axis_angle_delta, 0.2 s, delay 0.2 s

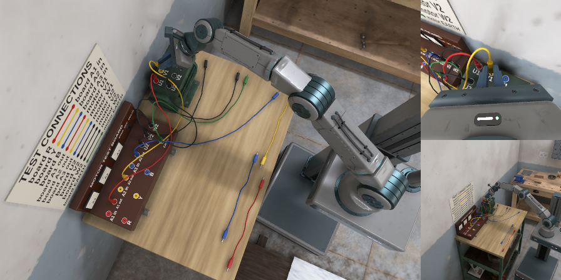R 39 -803 207, 42 -56 -71, -80 -60 1, 11. Base. Camera 440 -411 1171, -25 -12 -96, -49 87 2

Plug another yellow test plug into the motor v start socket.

position: -0.1 0.1 -0.6; gripper: 0.5
base: 0.0 0.0 0.0
